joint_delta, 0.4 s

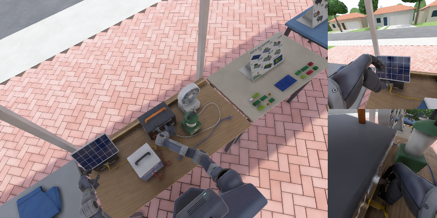R joints 3 50 -39 54 -15 -94 123, 659 -201 34, 42 -1 -91, -1 -100 0, 4, tips 15 34 106, 18 60 108, 6 45 62, -10 43 56, -22 42 51. L joints 52 67 -25 92 50 -88 37, 579 365 370, 43 -41 -80, -87 -44 -25, 38, tips 15 -20 124, 24 -74 126, 6 -73 125, -10 -40 66, -21 -39 59. Torso joints 552. Base. Camera 107 25 1426, 46 -20 -87, -59 -80 -13

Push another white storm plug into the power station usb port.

R502499500504498501498496t502512494i502487494m500500500r499500500l500500500 L500500500500500500500501t500500500m500500500r500500500l500500500 B500500500
